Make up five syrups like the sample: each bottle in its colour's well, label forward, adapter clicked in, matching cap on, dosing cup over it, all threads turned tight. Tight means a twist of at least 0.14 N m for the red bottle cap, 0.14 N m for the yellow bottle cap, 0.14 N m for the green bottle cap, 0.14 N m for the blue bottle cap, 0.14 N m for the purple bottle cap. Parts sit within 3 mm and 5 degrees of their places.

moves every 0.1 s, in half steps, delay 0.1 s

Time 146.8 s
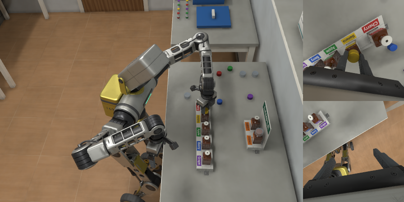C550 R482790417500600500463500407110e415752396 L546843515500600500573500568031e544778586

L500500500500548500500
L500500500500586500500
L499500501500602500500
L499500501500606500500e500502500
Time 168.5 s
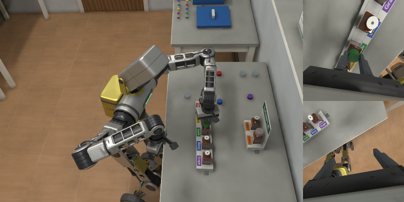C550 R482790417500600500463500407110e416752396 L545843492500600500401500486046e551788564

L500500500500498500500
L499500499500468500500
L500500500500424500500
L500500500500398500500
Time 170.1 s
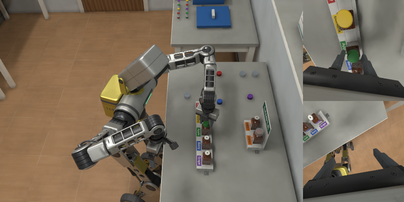C550 R482790417500600500463500407110e416752396 L545843492500600500592500462046e550784564

L500500500500390500500
L500500500500390500500
L500500500500390500500e497484497
L500500500500422500500
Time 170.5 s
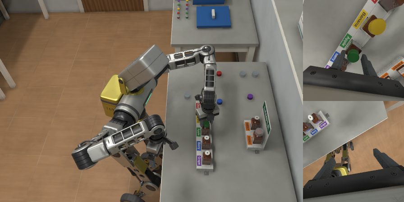C550 R482790417500600500463500407110e416752396 L545843492500600500587500550046e550782564

L500500500500466500460
L500500500500492500460
L500500500500500500490
L500500500500502500490
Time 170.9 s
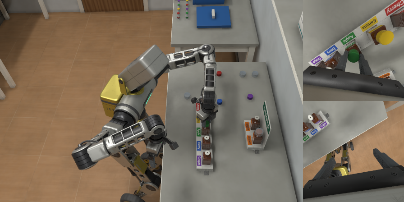C550 R482790417500600500463500407110e416752396 L545843492500600500578500563031e550781564

L500500500500502500490
L500500500500532500500
L500500500500574500500
L500500500500600500500
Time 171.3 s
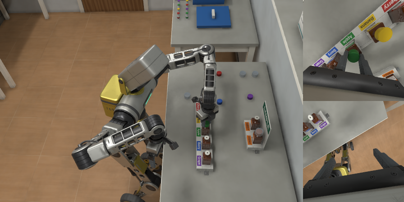C550 R482790417500600500463500407110e416752396 L545843492500600500592500540031e550782564

L500500500500606500500
L500500500500606500500
L501500501500606500500
L501500501500608500500e500500500
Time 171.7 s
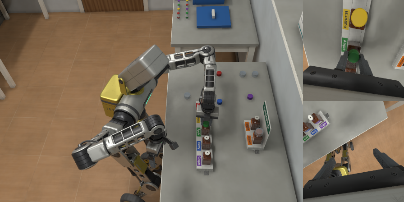C550 R482790417500600500463500407110e416752396 L544843492500600500596500473031e550784564

L500500500500608500500
L500500500501606499500
L500500500501606499500
L501500501500608500500
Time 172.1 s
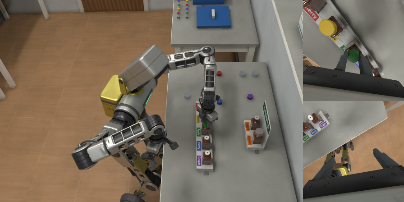C550 R482790417500600500463500407110e415752396 L544843492500600500549500413031e550785564

L501500501500608500500
L501500501500606500500
L500500500501606499500e500498497
L500500500501608499500
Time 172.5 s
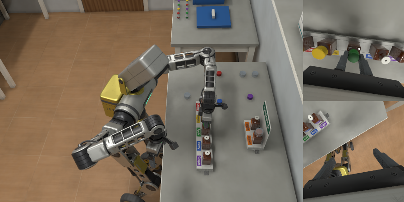C550 R482790417500600500463500407110e416752396 L544843492500600500463500407031e551787564

L500500500500608500500
L503500500500608500500
L503500500500606500500
L501500501500584497500
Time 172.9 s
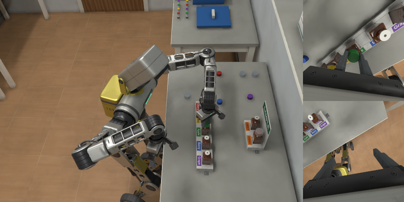C550 R482790417500600500463500407110e416752396 L545843492499600500408499460032e551788564

L500500500500556497500
L501500501500530500500
hold
hold
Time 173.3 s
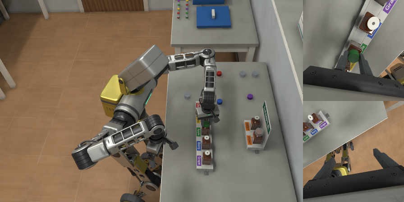C550 R482790417500600500463500407110e416752396 L545843492500600500401500485031e551789564

L501500501500502500515
hold
L500500500
hold
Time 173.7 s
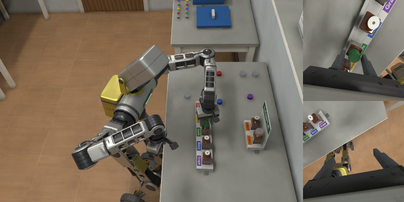C550 R482790417500600500463500407110e416752396 L545843492500600500401500485046e551789564

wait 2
L503472503e497476500
L510446510500496500500e496466510
L541452535500482500500
L573478563500470500506
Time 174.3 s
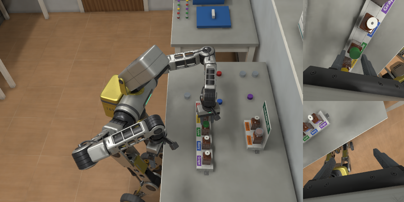C550 R482790417500600500463500407110e415752396 L546836494500600500401500483046e550784568

L591502578500460500500
L593518580500454500500
L593530580500448500500
L593534580501444499500
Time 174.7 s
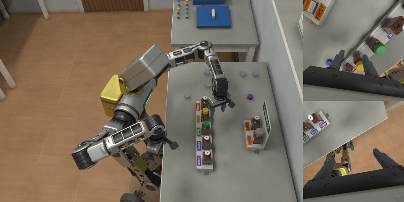C550 R482790418500600500463500407110e415752396 L563836508500600499409500458052e548786578

L593534580501440499500
L591534578500440500500
L591534578500440500500e494508514
L593532580501440499500
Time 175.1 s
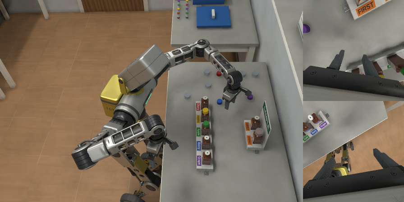C550 R482790417500600500463500407110e415752396 L586845527499600500440499420052e545790587

L591530578501442499500
L591532578501448499500
L590534577501454499500
L587530571499460499500
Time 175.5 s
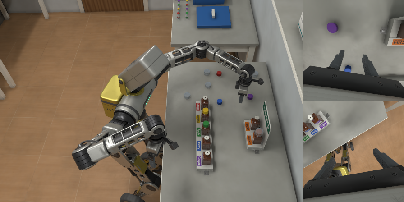C550 R482790418500600500463500407110e416752397 L603851542499600500473500404052e546793586

L570524557499472499500
L551518542501482499500
L528510520501492499500
hold
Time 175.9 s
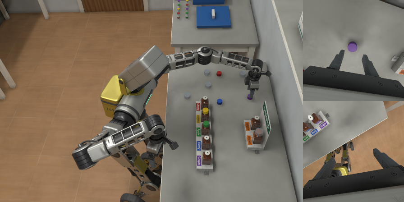C550 R482790418500600500463500407110e416752397 L618856556499600500497500400052e549796576

hold
hold
hold
hold
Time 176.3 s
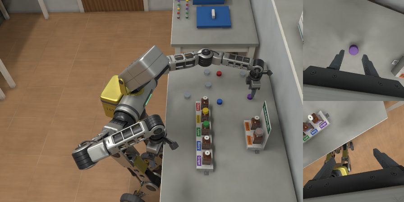C550 R482790417500600500463500407110e416752397 L619856556500600500497500400052e550797574

L500500500
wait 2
L500520500
L500540500
L501546499
L501540499
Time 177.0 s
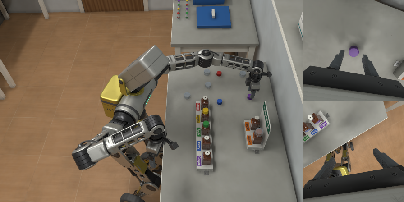C550 R482790417500600500463500407110e416752397 L619862556500600500497500400052e550800573

L500524500
hold
hold
hold
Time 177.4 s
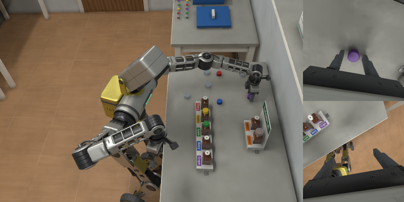C550 R482790417500600500463500407110e416752397 L619866556500600500497500400052e550801572

L500500500500500500460
L500500500500500500460
L500500500500500500460
L500500500500500500490
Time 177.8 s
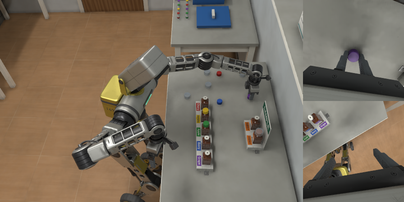C550 R482790417500600500463500407110e416752397 L619866556500600500497500400031e550801572

L500500500500500500490
L500500500500500500490
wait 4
L493476490500492500500
L483456475500482500500
L464452448500460500500
L447460423500438500500
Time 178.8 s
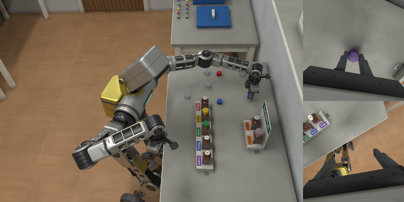C550 R482790417500600500463500407110e416752397 L617860552500600500507500400031e549797577

L438468412500422500500
L435472412499412501500
L437476413499406501500
L440480413499402501500
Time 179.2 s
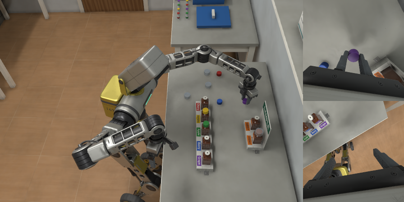C550 R482790417500600500463500407110e416752397 L604853534501600500561500421031e548794579

L444480417499402501500
L445480421499402501500e507484473
L447482426500400500500e507482470
L448482427500400500500
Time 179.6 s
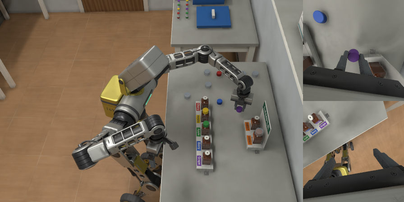C550 R482790417500600500463500407110e416752397 L592849516500600500598500481031e549791574

L450482428500400500500
L451482430500400500500
L451482430500402500500
L451482430499402501500
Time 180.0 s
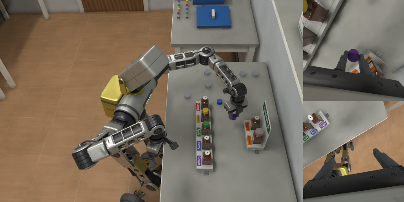C550 R482790417500600500463500407110e416752397 L581845501500600500586500551031e551789565

L451484430499402501500
L450482428500400500500e499482443
L448482427500400500500e497478441
L448480424500402500500
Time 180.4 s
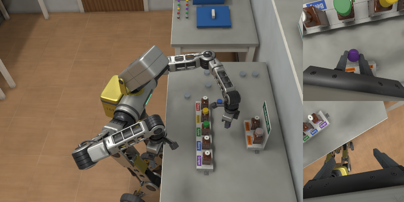C550 R482790418500600500463500407110e416752397 L571842488500600500539500592031e551786557

L447480423500402500500
L444480420500400500500
L441480414500400500500
L437478410500402500500
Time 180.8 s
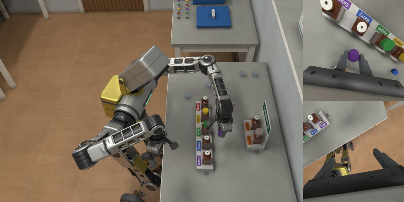C550 R482790417500600500463500407110e416752397 L560838471500600500467500595031e549782542

L433478406500410500500
L434482407499418499500
L447492423499438499500
L463504447500460500500
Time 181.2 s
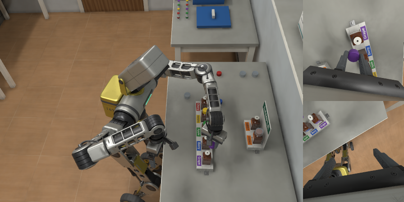C550 R482790417500600500463500407110e416752397 L546833451500600500416500554031e541779523

L480506472499480501500
hold
hold
L501502501500500500500
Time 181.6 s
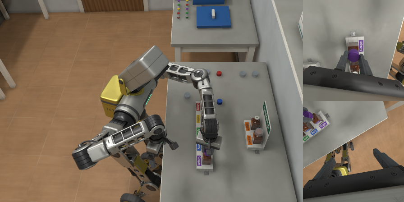C550 R482790417500600500463500407110e416752397 L540834444500600500407500537031e536779516

hold
L500500500
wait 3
L500502500
L501504504
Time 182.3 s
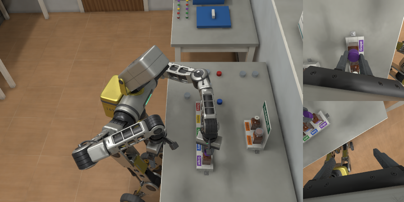C550 R482790417500600500463500407110e416752397 L540834444500600500407500537031e536779516

L501506507
L501508507
L501508507
L501508507
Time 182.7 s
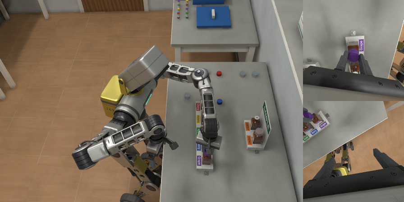C550 R482790417500600500463500407110e416752397 L540835445500600500407500537031e538780517

L501506507
L501508507
L503508506
L501510504
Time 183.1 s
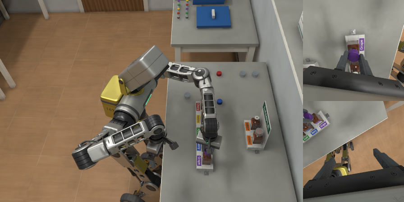C550 R482790417500600500463500407110e416752397 L541837446500600500407500537031e539780519

L500510503
L500510500
L500510500
L500512500
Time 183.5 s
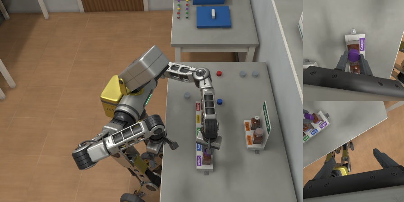C550 R482790417500600500463500407110e416752397 L541839447500600500407500537031e539781519

L500512500
L500500500
hold
hold
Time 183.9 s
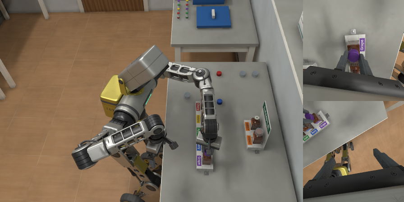C550 R482790418500600500463500407110e416752397 L541839447500600500407500537031e539781519

hold
hold
hold
L500484500
L500470497
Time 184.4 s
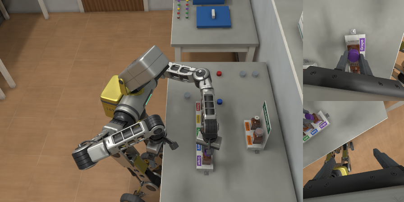C550 R482790417500600500463500407110e416752397 L541839447500600500407500537031e539781519

L497472489
L494484480
L496492484
L499496493
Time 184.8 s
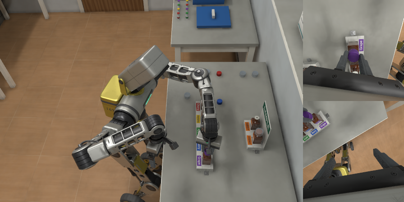C550 R482790417500600500463500407110e416752397 L540834444500600500407500537031e537779516

hold
hold
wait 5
L501502501
L501506504
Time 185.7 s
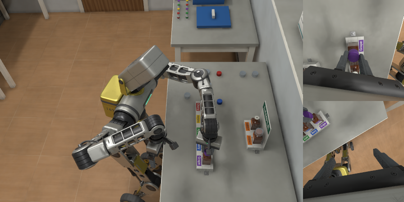C550 R482790417500600500463500407110e416752397 L540834444500600500407500537031e537779516

L501508507
L501508507
L501508507
L501508507
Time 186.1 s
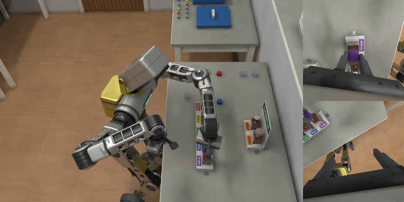C550 R482790417500600500463500407110e416752397 L541836445500600500407500537031e538780518

L501508507
L501508507
L501508507
L501510504
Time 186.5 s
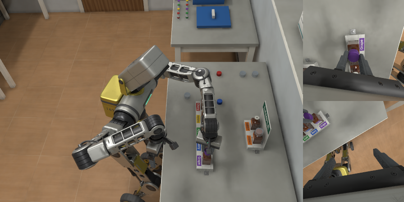C550 R482790417500600500463500407110e416752397 L541837447500600500407500537031e539780519

L500510503
L500510500
L500510500
L500512500
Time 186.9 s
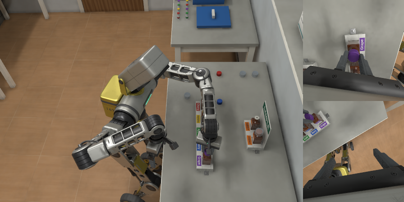C550 R482790417500600500463500407110e416752397 L541840447500600500407500537031e539782519

L500512500
L500510500
L500506500
L500506500
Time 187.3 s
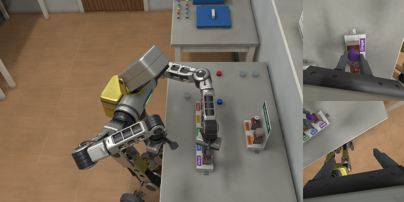C550 R482790418500600500463500407110e416752397 L541841447500600500407500537031e539782519

hold
L500500500
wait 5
L500504500501544499500
L500506500501590499500
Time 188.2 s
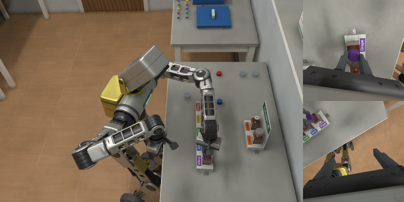C550 R482790417500600500463500407110e416752397 L541841447500600500407500537031e539782519

L501508499503608500500
L501508499501610501500
L500508500500612500500
L500508500500612500500
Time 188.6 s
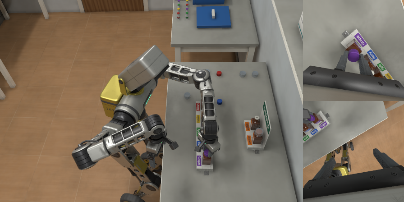C550 R482790418500600500463500407110e416752397 L541841447500600501464499593031e539784519

L500508500500610500500
L500508500500610500500
L500508500500612500500
L500508500501612501500
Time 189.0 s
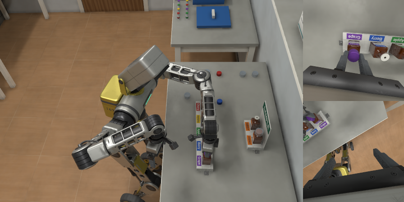C550 R482790418500600500463500407110e416752397 L541841447500600500533500594031e540785519

L500508500501612501500
L500508500500610500500
L500508500500610500500
L500508500500612500500
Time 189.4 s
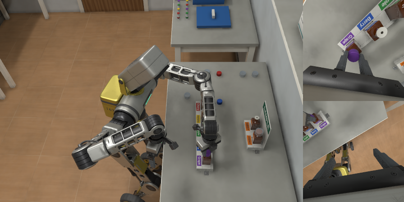C550 R482790418500600500463500407110e416752397 L541841447500600500595500532031e540787519

L501508499500612500500
L501508499501612499500
L501508499501610499500
L500508500500610500500
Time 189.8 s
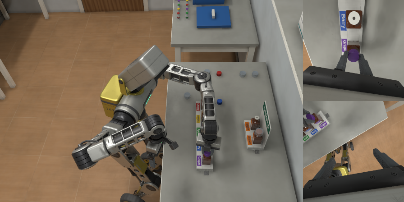C550 R482790418500600500463500407110e416752397 L541841447500600500588500452031e540788519

L500508500500612500500
L501508499501612501500
L501508499501610501500
L500508500500610500500
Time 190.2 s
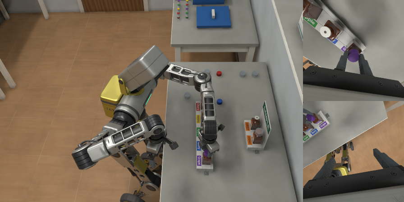C550 R482790418500600500463500407110e416752397 L541842447500600501526501403031e540789519

L500508500500612500500
L500508500501612501500
L501508499501610501500
L500508500501610501500
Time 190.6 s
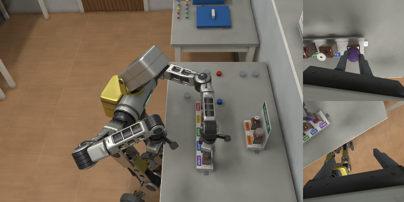C550 R482790418500600500463500407110e416752397 L541842447500600500448500415031e540789519

L500508500500612500500
L501508501500604500500
L500508500501566501500
hold
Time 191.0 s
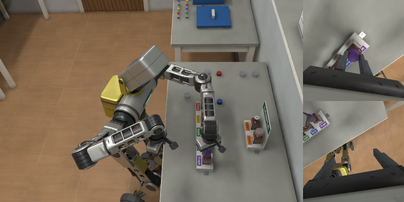C550 R482790418500600500463500407110e416752397 L541842447500600500404500474031e540790519

L500506500501506499500
L500506500500502500500
hold
L500500500
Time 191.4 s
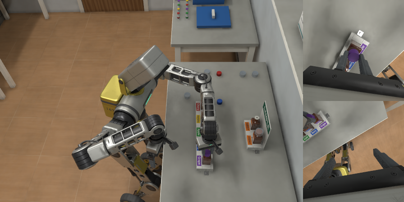C550 R482790418500600500463500407110e416752397 L541842447500600500402500479031e540790519

hold
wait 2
L500500500500500500515
hold
hold
